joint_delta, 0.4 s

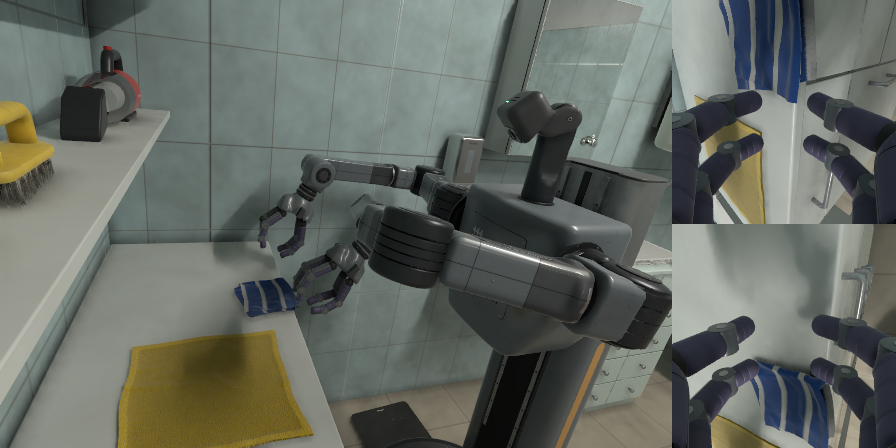R joints 97 116 -92 121 -93 67 5, 488 -495 948, 47 1 -88, -88 0 -47, 49, tips 22 -34 176, 22 34 176, -22 35 176, -22 -34 176. L joints 102 -12 -98 99 -122 94 -68, 436 -250 909, 70 0 -71, -71 0 -70, 39, tips 22 29 176, 22 -29 176, -22 -29 176, -22 29 176. Torso joints 553. Camera 690 588 1445, -32 -88 -35, -95 30 11

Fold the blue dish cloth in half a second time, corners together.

R500500501501499501502501t500500500i500500500m500500500r500499500 L500504500504498495500501t500500500i500500500m500499500r500501500
